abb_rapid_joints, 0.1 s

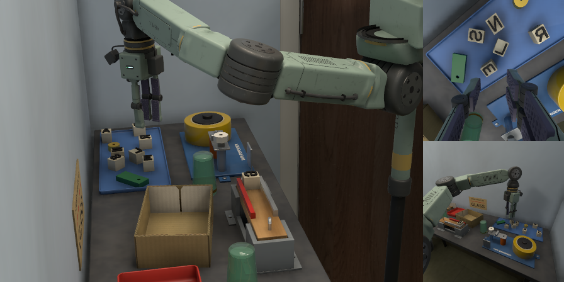R joints -27 104 79 96 74 100 -31, 691 -198 125, -1 1 -100, -66 -75 0, 36. Torso joints 587. Base. Camera 881 1225 649, -21 -90 -38, -97 24 -4
MoveAbsJ [-26.8,104.4,78.5,96.0,73.9,100.2,-30.5], vmax, fine, tool0;
g_MoveTo 36.1;
Set_torso [587.1];
Set_base [0.0,0.0,0.0];

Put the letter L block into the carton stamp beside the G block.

MoveAbsJ [-22.2,102.0,80.6,92.1,77.5,98.8,-17.2], vmax, fine, tool0;
Set_base [0.0,0.3,0.0];
